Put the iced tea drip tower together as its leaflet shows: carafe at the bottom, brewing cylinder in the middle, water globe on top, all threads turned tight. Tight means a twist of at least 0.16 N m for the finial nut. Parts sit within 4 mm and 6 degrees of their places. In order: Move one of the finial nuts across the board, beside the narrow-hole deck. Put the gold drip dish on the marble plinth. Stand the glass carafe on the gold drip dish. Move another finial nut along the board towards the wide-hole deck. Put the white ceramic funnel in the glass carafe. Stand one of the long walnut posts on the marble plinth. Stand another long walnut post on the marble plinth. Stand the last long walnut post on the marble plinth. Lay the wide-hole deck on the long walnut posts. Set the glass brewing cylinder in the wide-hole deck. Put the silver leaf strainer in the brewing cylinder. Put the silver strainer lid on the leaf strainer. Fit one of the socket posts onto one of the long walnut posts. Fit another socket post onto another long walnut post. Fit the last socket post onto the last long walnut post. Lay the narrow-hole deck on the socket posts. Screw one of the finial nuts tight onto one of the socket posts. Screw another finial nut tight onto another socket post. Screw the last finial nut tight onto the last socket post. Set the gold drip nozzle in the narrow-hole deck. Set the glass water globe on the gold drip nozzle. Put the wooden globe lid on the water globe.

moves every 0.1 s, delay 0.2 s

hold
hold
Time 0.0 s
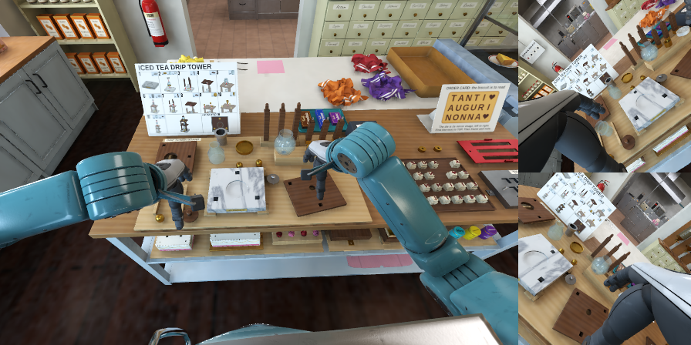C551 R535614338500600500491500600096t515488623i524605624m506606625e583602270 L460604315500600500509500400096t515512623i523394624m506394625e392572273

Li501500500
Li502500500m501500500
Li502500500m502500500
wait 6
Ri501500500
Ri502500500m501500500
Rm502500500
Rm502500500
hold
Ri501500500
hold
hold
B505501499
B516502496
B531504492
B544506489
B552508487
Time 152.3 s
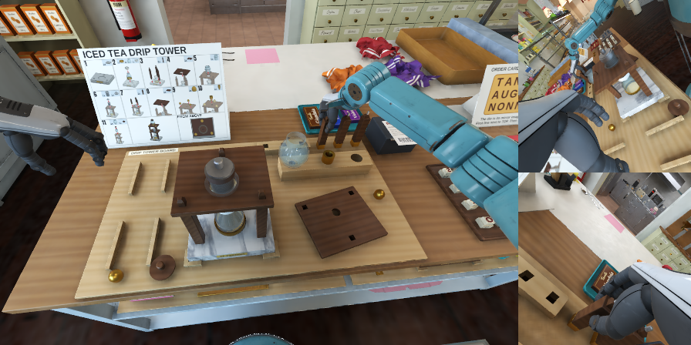C551 R552614388500600499491501600017t515532623i524563625m506564625e588565299 L416579319500600500406500465067t515494624i524413625m506413625e369546248

R500499500
R500494500
R500488500m500489495
R500483500
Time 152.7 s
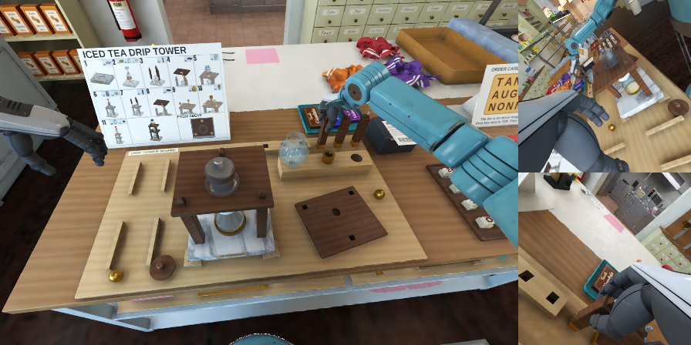C551 R552613388500600499491501600016t515532624i523563625m506563625e588565299 L416579319500600500406500465067t515494624i524413625m506413625e369546248

R500480500500499500500
R500472500500496500500
R500463500500493500500
R500451500500491500500
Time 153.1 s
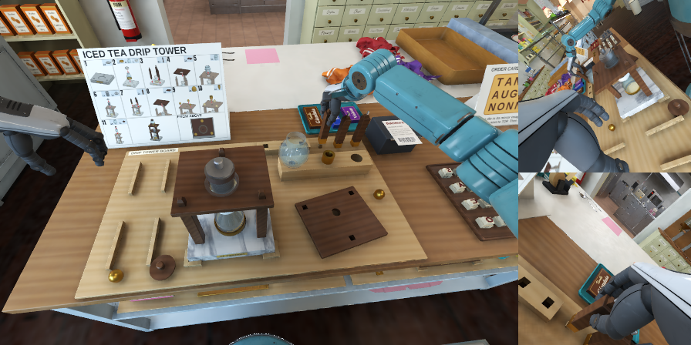C551 R552602388500600500487500599016t515532624i523563625m507563625e590562300 L416579319500600500406500465067t515494624i524413625m506413625e369546248

R500444500500489500500e503471506
R498444499500488500500
R497449497500488500500
R494455494499488500500
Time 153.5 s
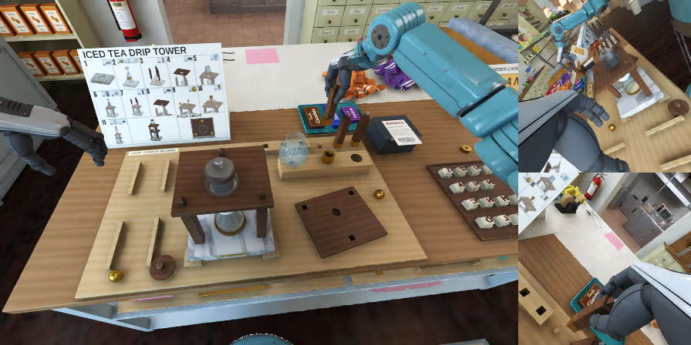C551 R552583388500600500474500596016t515532624i523563625m507563625e591551302 L416580319500600500406500465067t515494624i524413625m506413625e369546248

R491458492499489500500
R488462489500489500500
R486466486500489500500
R483471483500490500500
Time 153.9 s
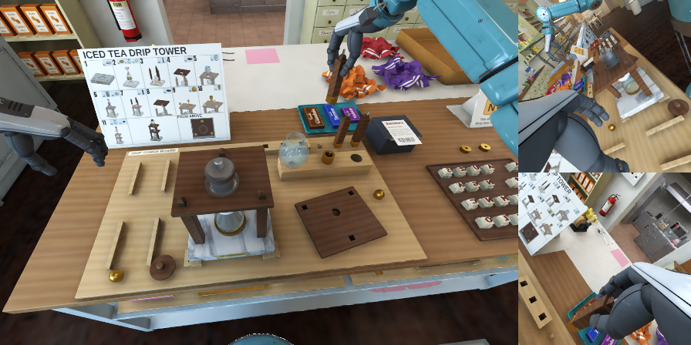C551 R548563383500600500456500590016t515532624i523563625m507563625e590543304 L416580319500600500406500465067t515494624i524413625m506413625e370546248

R480475481500490500500
R477479478499489500500
R475482475499488500500
R473484473500487500500
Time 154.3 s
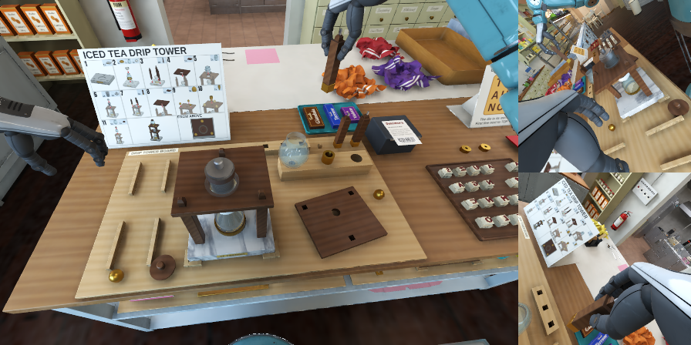C551 R540553376501600500444501583016t515532624i523563625m507563625e589539304 L416580319500600500406500465067t515494624i524413625m506413625e370546248

R470487470500487500500e498496501
R464489464499485500500e495497502
R458490459499482500500e491500503
R455491457499481500500e486499505
